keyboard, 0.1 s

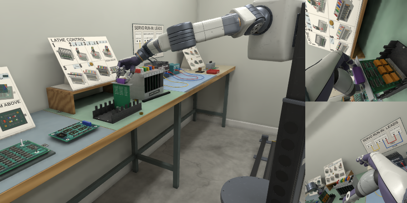R 505 -17 1576, -78 23 -58, -62 -32 72, 96, tips 15 -12 123, 21 106 124, 4 106 125, -13 107 122, -28 104 102. L -161 224 1106, -35 75 -55, 84 0 -54, 29, tips 15 -16 124, 15 -76 125, 6 -43 74, -10 -41 66, -22 -39 59. Base. Camera 1216, 0 29 96, 100 1 0

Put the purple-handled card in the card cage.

L> x17 thumb 1 -10 -3 index 2 9 -3 middle 0 1 -1 ring 0 0 -1 little 0 0 -1
